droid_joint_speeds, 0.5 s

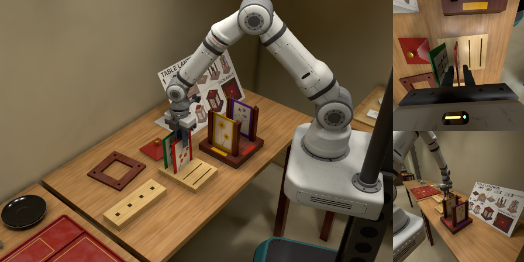R joints -5 38 108 2 37 -65, 560 53 143, -5 2 -100, -93 37 6, 22. Torso joints 590. Base. Camera 150 1284 1193, 22 -76 -61, -96 -28 0

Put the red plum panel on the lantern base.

[0.00, 0.00, 0.00, 0.00, 0.00, 0.00, 1.00, 0.000, 0.000, 0.000, 0.000]
